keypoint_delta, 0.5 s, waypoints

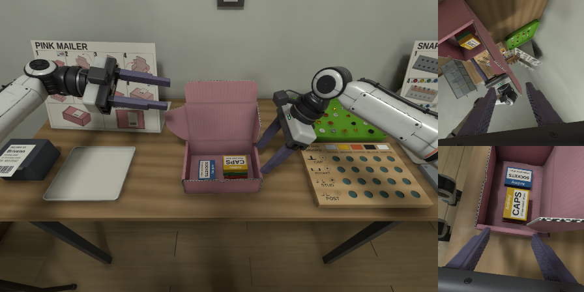R 128 468 371, -39 92 -1, -2 0 100, 80. L -137 302 439, 98 21 6, 2 -36 93, 58. Base. Head 0 49. Camera 1349, 0 75 66, 100 0 0

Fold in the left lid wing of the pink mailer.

R499513499504501500504501500 L579515507502499497500502499 B500500500
